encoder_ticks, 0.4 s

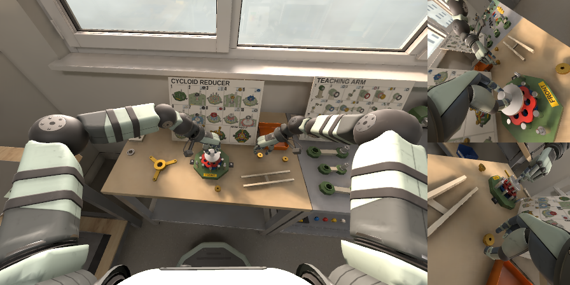R joints 109 25 9 72 -26 -43 -88, 546 -222 35, 0 0 -100, 8 100 0, 24, tips 12 14 105, 12 64 105, 6 37 63, -8 33 55. L joints 100 26 70 92 37 -13 -93, 509 3 98, 0 0 -100, -24 97 0, 6, tips 12 -26 104, 13 -53 105, 6 -38 53, -8 -36 47. Torso joints 647. Base. Head 0 52. Camera 131 -1 643, 62 0 -79, -1 -100 0
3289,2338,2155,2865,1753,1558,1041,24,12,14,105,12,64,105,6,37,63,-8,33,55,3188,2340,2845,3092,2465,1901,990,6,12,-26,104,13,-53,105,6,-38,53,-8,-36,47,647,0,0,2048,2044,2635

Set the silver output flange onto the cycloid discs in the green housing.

3289,2336,2156,2866,1754,1559,1042,24,12,15,105,12,65,105,6,37,62,-8,33,55,3188,2342,2843,3088,2464,1897,987,0,14,-42,99,16,-38,100,5,-37,53,-8,-35,48,647,0,0,2048,2043,2635
